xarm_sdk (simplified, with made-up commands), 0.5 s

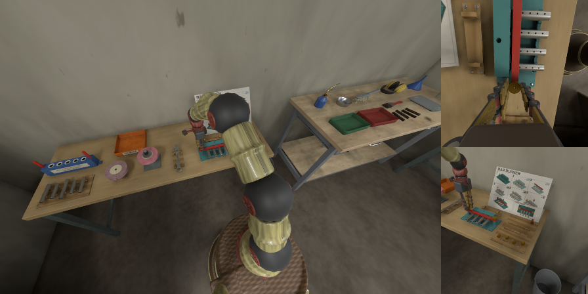R 671 61 68, 0 0 -100, -100 0 0, 27. Camera 50 164 841, 58 -23 -78, -36 -93 0
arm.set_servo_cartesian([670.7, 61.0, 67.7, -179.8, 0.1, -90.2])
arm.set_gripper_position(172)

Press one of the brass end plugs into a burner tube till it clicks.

arm.set_servo_cartesian([671.2, 62.0, 67.4, -179.7, 0.6, -90.7])
arm.set_gripper_position(269)
